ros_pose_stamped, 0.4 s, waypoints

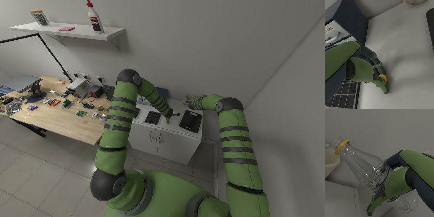R 865 -141 97, 41 -38 -83, 81 -27 53, 55, tips 15 -3 146, 22 65 143, 6 68 144. L 626 147 17, -7 -2 -100, -94 -34 7, 27, tips 15 -22 147, 23 -63 144, 6 -65 144. Camera 51 23 842, 64 19 -74, 28 -96 0
right_pose: {position: {x: 0.8651, y: -0.1412, z: 0.0972}, orientation: {x: 0.794, y: 0.533, z: 0.068, w: 0.285}}
right_gripper: {position: 0.0545}
right_thumb: {thumb_x: 0.0150, thumb_y: -0.0031, thumb_z: 0.1458}
right_index: {index_x: 0.0224, index_y: 0.0654, index_z: 0.1427}
right_middle: {middle_x: 0.0065, middle_y: 0.0675, middle_z: 0.1436}
left_pose: {position: {x: 0.6255, y: 0.1472, z: 0.0168}, orientation: {x: 0.820, y: -0.572, z: -0.022, w: 0.027}}
left_gripper: {position: 0.0273}
left_thumb: {thumb_x: 0.0149, thumb_y: -0.0220, thumb_z: 0.1472}
left_index: {index_x: 0.0228, index_y: -0.0633, index_z: 0.1438}
left_middle: {middle_x: 0.0060, middle_y: -0.0652, middle_z: 0.1437}

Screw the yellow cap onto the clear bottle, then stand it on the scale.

right_pose: {position: {x: 0.8665, y: -0.1377, z: 0.0805}, orientation: {x: 0.809, y: 0.520, z: 0.123, w: 0.244}}
right_gripper: {position: 0.0397}
right_thumb: {thumb_x: 0.0152, thumb_y: 0.0047, thumb_z: 0.1473}
right_index: {index_x: 0.0218, index_y: 0.0588, index_z: 0.1410}
right_middle: {middle_x: 0.0063, middle_y: 0.0646, middle_z: 0.1422}
left_pose: {position: {x: 0.6255, y: 0.1471, z: 0.0161}, orientation: {x: 0.820, y: -0.572, z: -0.022, w: 0.027}}
left_gripper: {position: 0.0128}
left_thumb: {thumb_x: 0.0161, thumb_y: -0.0339, thumb_z: 0.1473}
left_index: {index_x: 0.0218, index_y: -0.0568, index_z: 0.1418}
left_middle: {middle_x: 0.0060, middle_y: -0.0617, middle_z: 0.1426}
